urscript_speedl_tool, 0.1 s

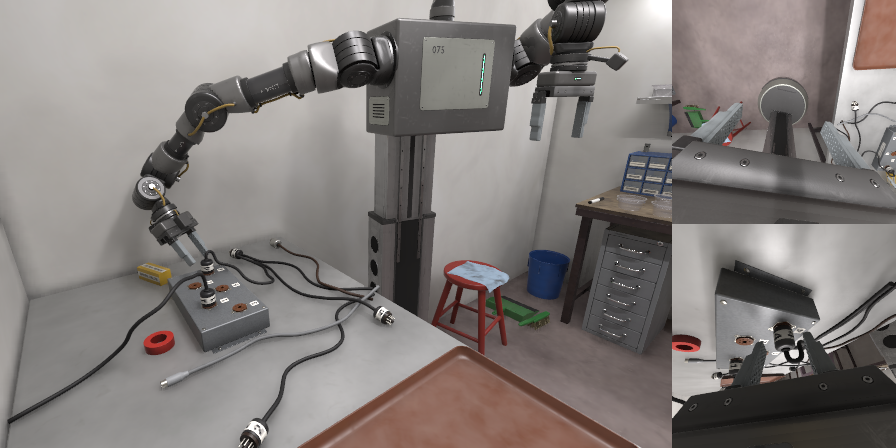R -382 387 889, 57 81 -17, 28 0 96, 52. L 469 74 785, 0 100 0, -94 0 -34, 110. Base. Camera 1283, -1 32 95, 100 2 0

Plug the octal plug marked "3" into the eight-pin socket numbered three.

speedl(in_tool([-0.013, 0.040, -0.111, -0.07, 0.53, 0.07]), a=5) # right
rq_move(134) # right
speedl(in_tool([0.000, 0.000, 0.000, 0.00, 0.00, 0.00]), a=5) # left
rq_move(0) # left
set_base([0.000, 0.000, 0.00])
